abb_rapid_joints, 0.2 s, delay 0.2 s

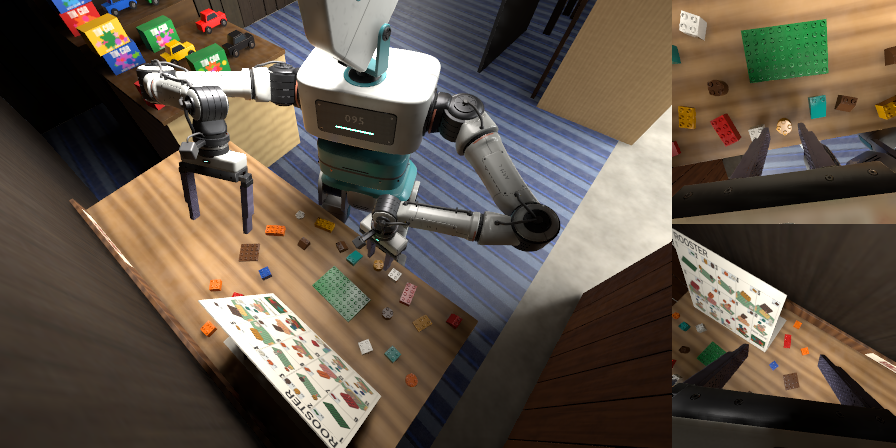R joints 111 55 -82 119 89 -93 62, 468 -220 336, 44 2 -90, 4 -100 0, 128. L joints 80 41 -100 130 73 -82 66, 310 134 59, 0 0 -100, -42 -91 0, 52. Torso joints 385. Base. Camera 749 195 938, -50 -22 -84, -34 94 -4
T_ROB_R: MoveAbsJ [111.1,55.4,-82.5,119.4,89.5,-93.2,61.9], vmax, fine, tool0;
T_ROB_R: g_MoveTo 128.0;
T_ROB_L: MoveAbsJ [80.3,41.3,-100.2,129.9,73.3,-82.0,65.6], vmax, fine, tool0;
T_ROB_L: g_MoveTo 51.7;
Set_torso [384.9];
Set_base [0.0,0.0,0.0];

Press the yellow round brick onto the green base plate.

T_ROB_L: MoveAbsJ [80.2,41.4,-100.3,130.3,73.3,-82.1,65.8], vmax, fine, tool0;
